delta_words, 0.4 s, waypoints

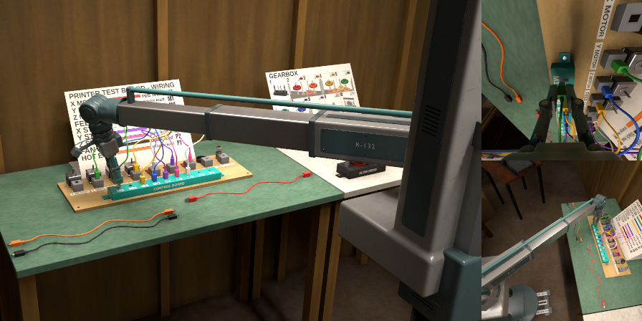R -352 804 1705, 20 97 11, -50 0 87, 15. Base. Camera 1691, 2 40 92, 100 -4 0

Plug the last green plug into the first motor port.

R left 4 down 2 away 7 tipaway 0 close 8 B500500500
